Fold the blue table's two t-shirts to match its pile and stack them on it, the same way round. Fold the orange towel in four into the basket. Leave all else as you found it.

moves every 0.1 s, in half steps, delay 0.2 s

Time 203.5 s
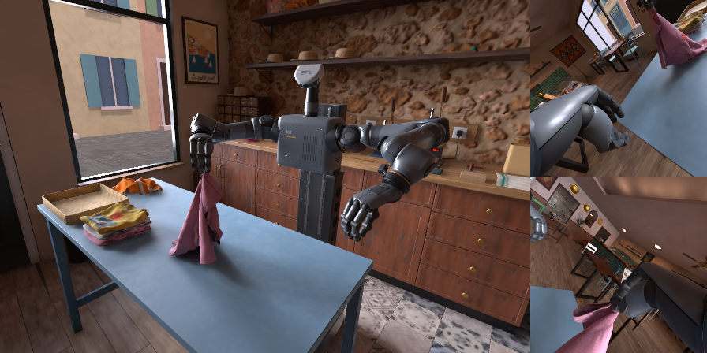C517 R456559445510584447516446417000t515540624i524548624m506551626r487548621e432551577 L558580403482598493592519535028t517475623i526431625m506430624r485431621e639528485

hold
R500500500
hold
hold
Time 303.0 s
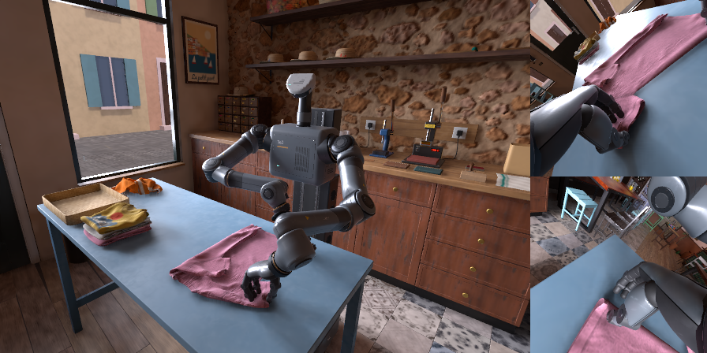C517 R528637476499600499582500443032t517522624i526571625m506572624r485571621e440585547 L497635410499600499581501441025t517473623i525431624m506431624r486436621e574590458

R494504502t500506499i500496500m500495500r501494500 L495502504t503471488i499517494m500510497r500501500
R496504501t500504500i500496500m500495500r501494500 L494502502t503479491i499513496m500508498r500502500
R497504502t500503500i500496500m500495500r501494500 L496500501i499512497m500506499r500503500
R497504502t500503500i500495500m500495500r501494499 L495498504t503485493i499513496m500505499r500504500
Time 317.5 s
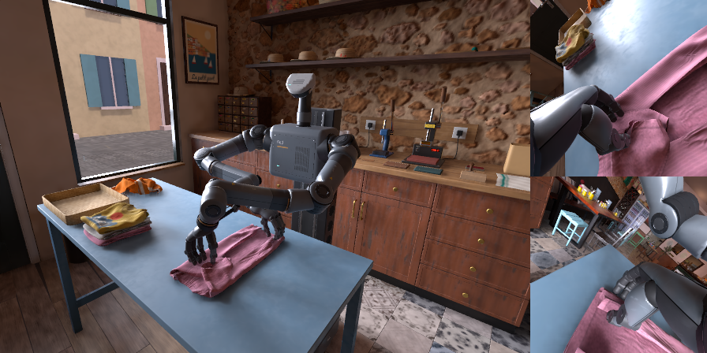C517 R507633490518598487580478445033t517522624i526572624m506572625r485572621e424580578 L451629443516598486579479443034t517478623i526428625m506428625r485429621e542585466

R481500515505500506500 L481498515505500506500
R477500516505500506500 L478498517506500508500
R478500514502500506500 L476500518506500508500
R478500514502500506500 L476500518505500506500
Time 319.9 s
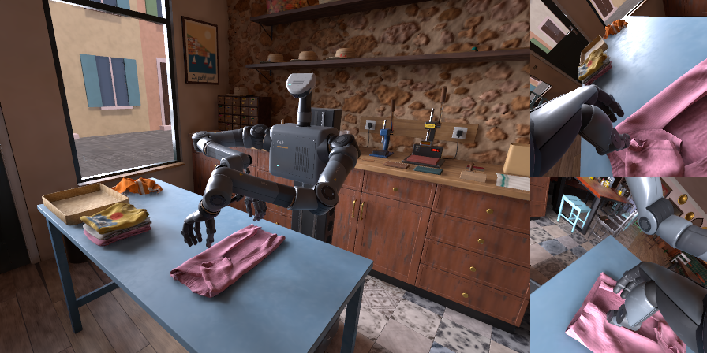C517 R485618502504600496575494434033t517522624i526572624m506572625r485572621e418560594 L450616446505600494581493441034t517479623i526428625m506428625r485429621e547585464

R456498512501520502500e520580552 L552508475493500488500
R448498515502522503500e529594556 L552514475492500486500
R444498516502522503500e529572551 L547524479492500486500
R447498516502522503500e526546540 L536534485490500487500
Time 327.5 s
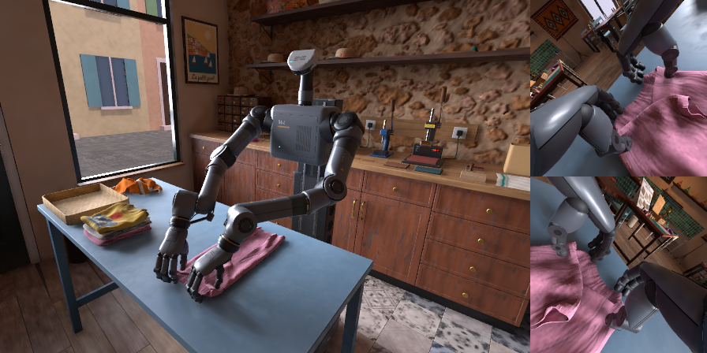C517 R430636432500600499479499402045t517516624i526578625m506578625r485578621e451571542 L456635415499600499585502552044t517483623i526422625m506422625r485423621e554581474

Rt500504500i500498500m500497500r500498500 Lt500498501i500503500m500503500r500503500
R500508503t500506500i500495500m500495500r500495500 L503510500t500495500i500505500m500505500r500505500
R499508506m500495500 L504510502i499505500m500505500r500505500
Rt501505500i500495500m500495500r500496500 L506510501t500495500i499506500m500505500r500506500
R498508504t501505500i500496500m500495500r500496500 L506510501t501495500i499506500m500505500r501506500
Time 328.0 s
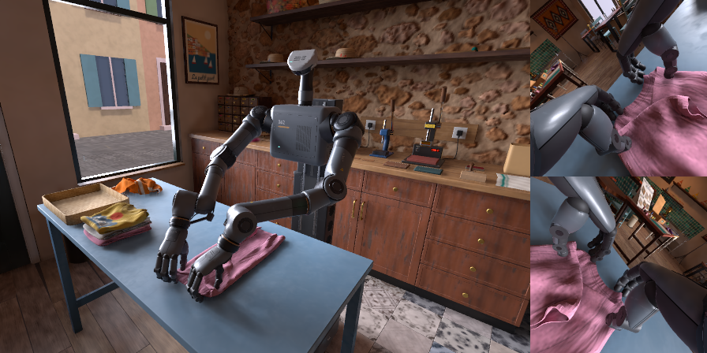C517 R431636433499600500479500402038t516519624i526574625m506573625r485574621e451571543 L456635415499600499585501552038t516481624i526426625m506427625r485427621e554581474

R498508504i500496500m500495500r500496500 L506510501i499506500m500505500r501506500
R499508506t500505500i500496500m500495500r500496500 L506510501t500495500i499506500m500505500r501506500
Rt500505500i500496500m500495500r500496500 L506510501t500496500i499506500m500505500r501506500
R498508504t500505500i500496500m500495500r500496500 L506510501t500495500i499506500m500505500r501506500
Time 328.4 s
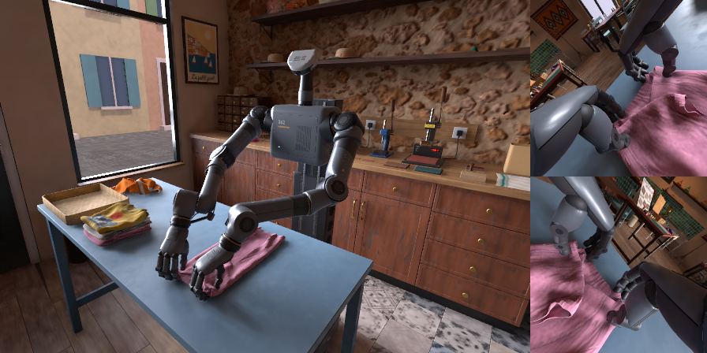C517 R431636434499600500479499402029t517523624i526569625m506567625r485569621e450572545 L457635416499600499585501552027t516477624i525433625m506433625r486434621e556582474

R499508506t500505500i500496500m500494500r500496500 L506510501t501495500i499507500m500505500r501506500
R499508506t500506500i500496500m500494500r500496500 L506510501t501495500i499507499m500505500r501506500
R499508506t500506500i500495500m500494500r500496500 L506510501t501495500i499507499m500505500r501506500
R499508506t501506499i500495500m500494499r500496500 L506510501t500495500i499507499m500505500r501506499
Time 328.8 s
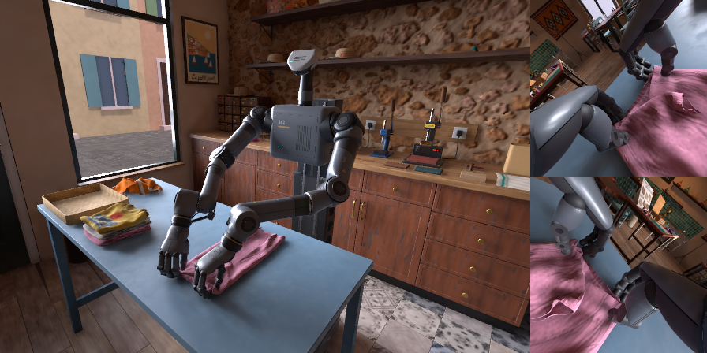C517 R431636435499600499479499402020t516527624i525565625m506562625r486565621e449573546 L458635416499600499585502552017t516473624i525439625m506438625r486441621e557583474

R499508506t501507499i500495500m500493499r500496500 L506510501t500495500m500505500r501506499
R498508504i500495500m500494500r500496500 L507510502t500494500i499506500m500506500r501506500
R498508504i499495500m500494500r500496500 L507510502t500494500i499506500m500506500
R499508506t500505500i499494500m500493499r500496500 L507510502t500493499i499508498m500507499r500504500
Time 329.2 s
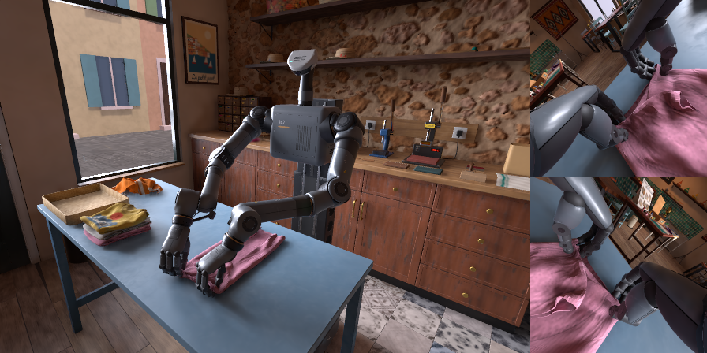C517 R431636436499600499479499402009t517532624i525559625m506556625r486560621e448573548 L459635417499600499585502552008t516469624i524445625m506443625r487448621e558584475

R499508508i499494500m500492499r500496500 L508510501t501496500m500508499
Rt500505500i499493499r500496500 L508512501t501490497i499508497m500505497
Rt499506499i499492498m500497498r500495500 Lt503476491i499516494m500508495
R498508504t500508498m500494497r501493500 Lt505464484i498523490m500512493
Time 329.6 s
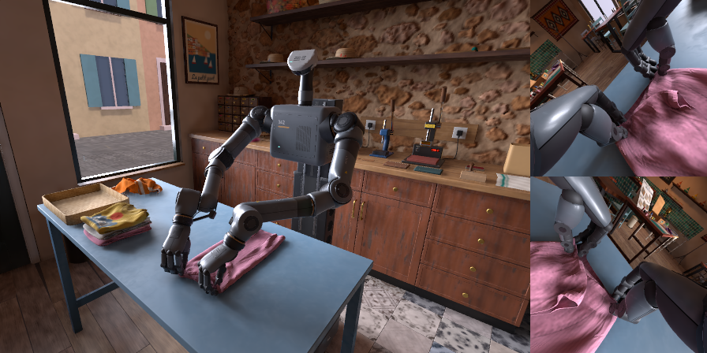C517 R432636437500600499479499402002t518535624i524554626m506551627r487554621e448574549 L460635417498600499585502552003t516466625i524447626m506447627r487453621e559584475

Rt502522492i499486495m500490495 L504510499t505463482i498525488m500513493
Rt504533484i498479490m500486493
Rt504536482i498477489m500485492
hold
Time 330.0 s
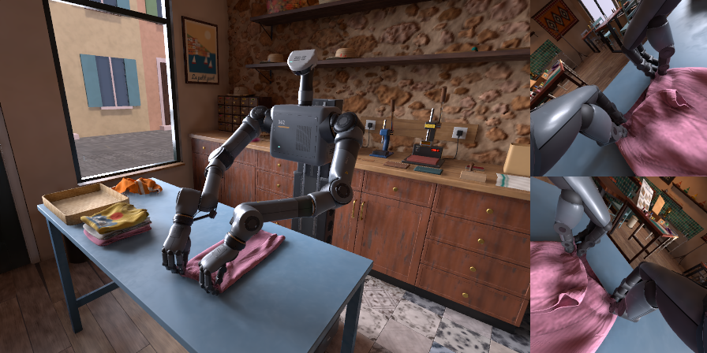C517 R432636437500600499479499402000t517536624i524552625m506551626r487548621e447574549 L460635418498600499585502552001t516465624i524448626m506447626r487453621e560584475

hold
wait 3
R502488509498502501500 L509490505497498500500
R507468515497502502500e477504533 L514472512496498501500
R509456518495500504500e473500534 L514458515495500504500
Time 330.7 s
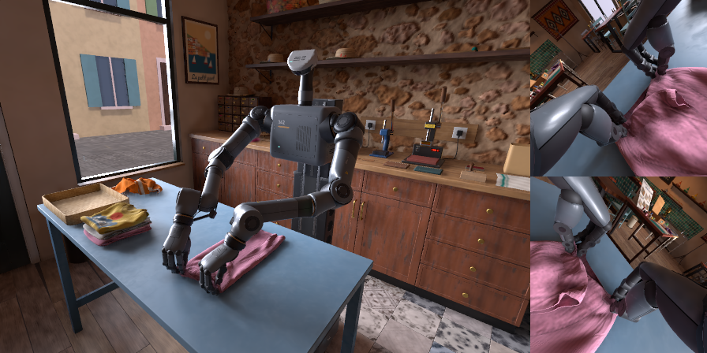C517 R432635438499600499478498402000t517537624i524552625m506551626r487548621e447575551 L461634418498600498585502553001t516464624i524448626m506447626r487453621e561585475

R510452520495500504500 L512452516495500504500
R511452517495500504500 L512454516494500502500
R509458515495500504500 L510458513495500504500e524500494
R505474509 L506476508
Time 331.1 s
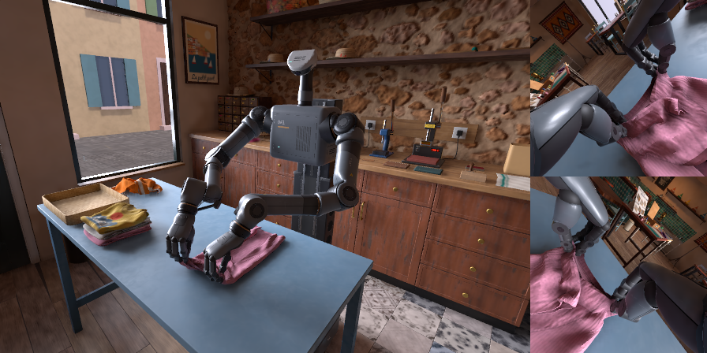C517 R435624442496600494478493403000t517537624i524552625m506551626r487548621e442575558 L464623422495600494585507553001t516464624i524448626m506447626r487453621e567587476

hold
hold
hold
hold
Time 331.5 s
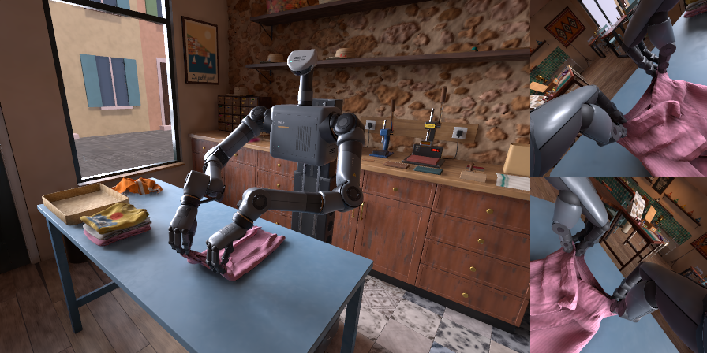C517 R435622443496600493478493403000t517537624i524552625m506551626r487548621e441575559 L464621422495600494584508553001t516464624i524448626m506447626r487453621e569587475

hold
R506484511498500501500 L507484509497500500500
R513468520495500504500 L515468519496500501500
R523454533494500505500 L523452533494500505500
R532444544492500506500 L533444545492500506500
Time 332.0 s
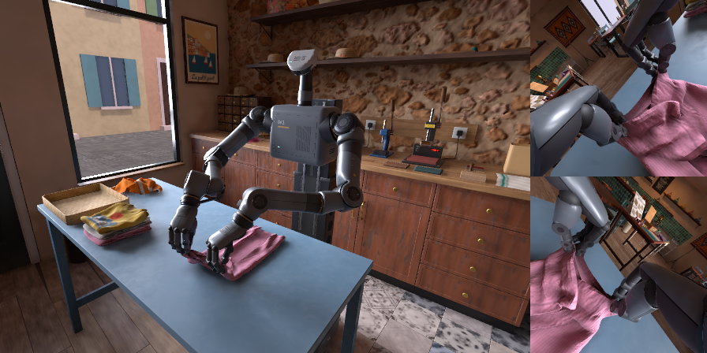C517 R436619444495600492478491403000t517537624i524552625m506551626r487548621e440576562 L465618424494600492584509553001t516464624i524448626m506447626r487453621e571588476

R537446555492500506500 L539446553491500507500
R541454559492500506500 L543454558492502506500
R542460564492500506500t505535482 L545462561492500506500
R543468565492500506500e494508558 L546468563491500505500
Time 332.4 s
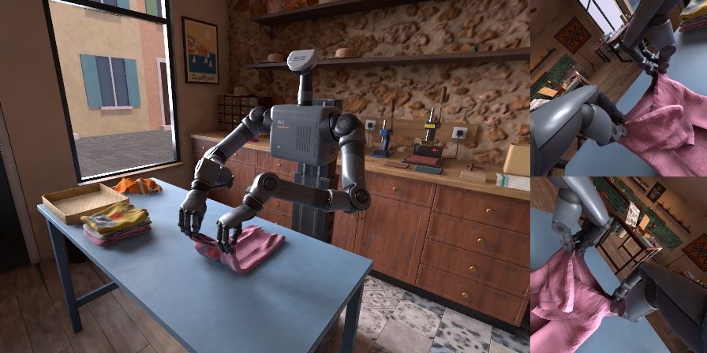C517 R443609454491599486478484404000t517537624i524552625m506551627r487548621e437578573 L472608434489598486584517552001t516464624i524448626m506447626r487453621e581591480

R546476568492500506500 L549476566491500505500
R547484570492500506500 L548484569494500505500
R547498570492500506500t505534483 L550496570492500506500
R547510570492500506500 L551508569491500505500
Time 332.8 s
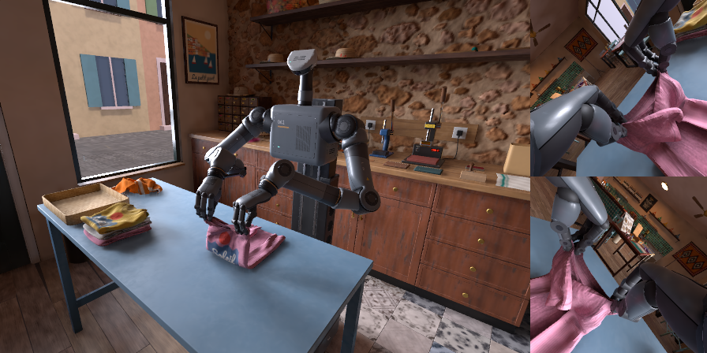C517 R453602468486597479479477405000t517538623i524552625m506550626r487548621e437581587 L482601447485597479583524551001t516464624i524447626m506447626r487453621e593595488

R547520570492500506500 L550520568491500505500
R546528568493500508500e524514570 L547526567492500506500
R543534565491500507500e527510570 L545534564492500506500
R541542562491500507500 L544542560492500506500
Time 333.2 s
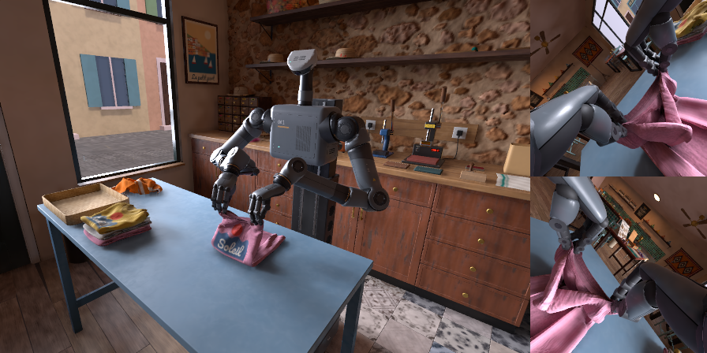C517 R464605485481594472481468407000t516538623i524552625m506550626r487548621e442585602 L494604464480594472581532549001t516464624i524447626m506447626r487453621e608597502

R536552556494500505500 L540550555492500506500
R534560550495500504500 L535558549494500505500
R529570544495500504500 L530568542494500502500e543478565
R523574536495500504500 L524572534494500502500e531480560
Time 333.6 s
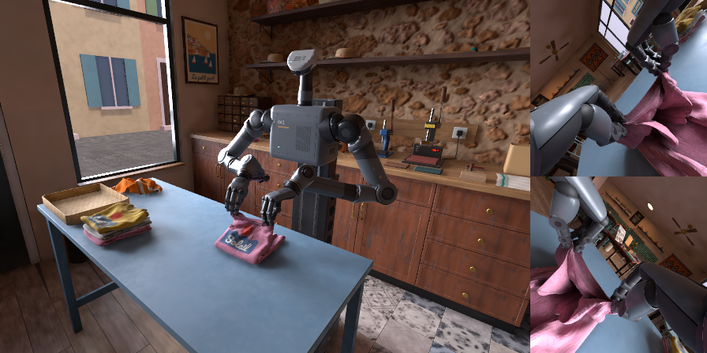C517 R472613496478592467482462409000t516538623i524552625m506550626r487548621e450587617 L502613475475591467580538547001t516464624i524447626m506447626r487453621e621594519

R515564526497500502500 L517564525495502504500e519486551
R511548517497498502500 L512548516e511492537
R503526508 L508528507e503498518
Le501500504
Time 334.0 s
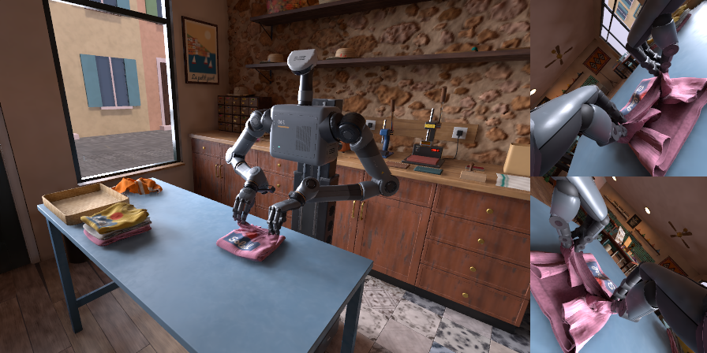C517 R477627503475590463483459411000t516538623i524552625m506550626r487548621e457588625 L506626482473589464579542545001t516464624i524447626m506447626r487453621e626590530

R496504498
hold
Rm500487493 Li498524489r500499500
R500502500503502500500t503522490i499488494m500496495r499506501 L500502497502500499500t504476490i499514494m500505496r499493501
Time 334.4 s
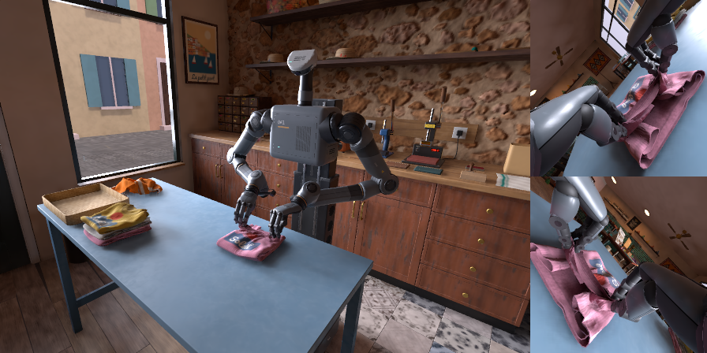C517 R477629504475589463484458411000t516538623i524552625m506550626r487548621e457588625 L507628483473589464579542545001t516464624i524447626m506447626r487453621e626590531

R500502500504502499500t501500498i501506499m500510498r499513501 L500500500503500498500t502498498i501495499m500490499r499484501
R500502503506500495500t501484500i502518500m500523501r498523501 L501500502505498496500t501514500i502483500m500486499r498477500
R501502504508498494500t501480501i502520499m500519500r498518500 L502500503506498495500t501518500i502480499m500483499
R502500506508500497500t500482502i502518499m500514500r499509499 L502500506508500494500t500519500i502482498m500486499r499489499
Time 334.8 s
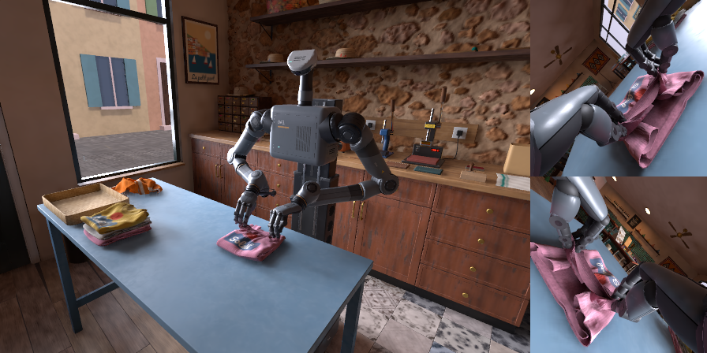C517 R478629504476591465483461410007t517536622i525559625m506560625r486560622e457588625 L507628483474590466579540546009t517465623i525441625m506438625r486438622e626590530

R505500506508500497500t500492501i501508500m500505499r499506499 L501500507508502494500t500507500i501492499m500493500
R506500505508500494500t500498500i500501500 L502500506508500494500i500499500m500499500r500498500
R504500505508500494500t500501500r500503500 L502498506508500494500t500498500
R504500505508500494500 L502498509508500494500i500502500
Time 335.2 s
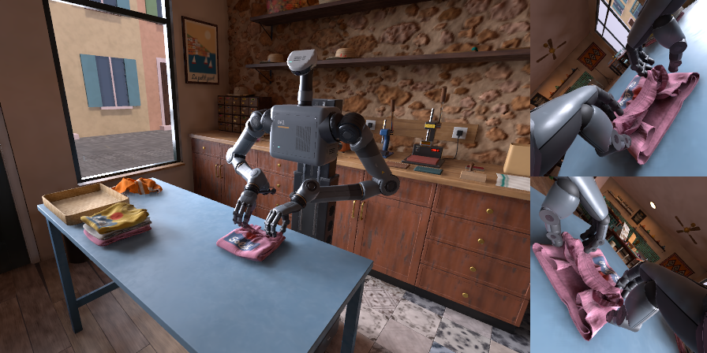C517 R478629506479593470482466408039t517519624i526575625m506573625r485572621e456587624 L508628485478593470581534547040t517481623i526425624m506425624r485427621e626591527

R504502505506500495500m500499500 L502500509506500495500i500501500
R504500505505500496500 L502500506505500496500
R504500505505500496500 L502500503505500496500r500501500
R506500508505500496500 L506500508505500496500t500496500i500502500m500501500r500505500
